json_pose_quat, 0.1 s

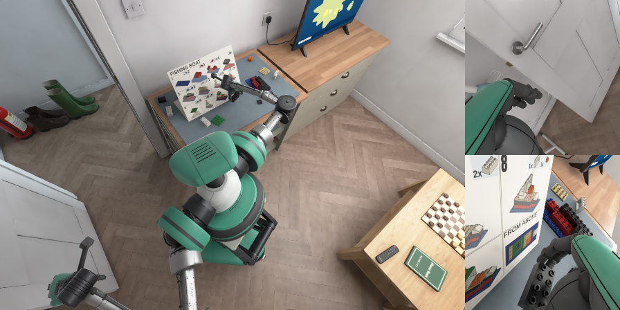R 391 -582 81, 0 -1 -100, -3 -100 1, 59, tips 15 9 124, 24 83 125, 7 83 126, -10 42 57, -22 42 51. L 245 500 265, 0 1 -100, -77 -64 0, 96, tips 15 12 123, 21 -106 124, 4 -106 125, -13 -107 122, -28 -104 102. Base. Camera -94 210 1054, 23 -40 -88, -82 -57 4
{"right": {"position": [0.391, -0.582, 0.081], "rotation": [0.005, 1.000, -0.017, 0.000], "gripper": 0.059, "thumb": [0.015, 0.009, 0.124], "index": [0.024, 0.083, 0.125], "middle": [0.007, 0.083, 0.126], "ring": [-0.010, 0.042, 0.057], "little": [-0.022, 0.042, 0.051]}, "left": {"position": [0.245, 0.500, 0.265], "rotation": [0.003, -0.905, 0.426, 0.002], "gripper": 0.096, "thumb": [0.015, 0.012, 0.123], "index": [0.021, -0.106, 0.124], "middle": [0.004, -0.106, 0.125], "ring": [-0.013, -0.107, 0.122], "little": [-0.028, -0.104, 0.102]}, "base": [0.000, 0.000, 0.000]}

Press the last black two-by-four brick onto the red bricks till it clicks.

{"right": {"position": [0.380, -0.628, 0.105], "rotation": [0.001, 0.994, 0.109, -0.001], "gripper": 0.044, "thumb": [0.015, 0.022, 0.124], "index": [0.023, 0.076, 0.125], "middle": [0.007, 0.075, 0.124], "little": [-0.021, 0.042, 0.051]}}
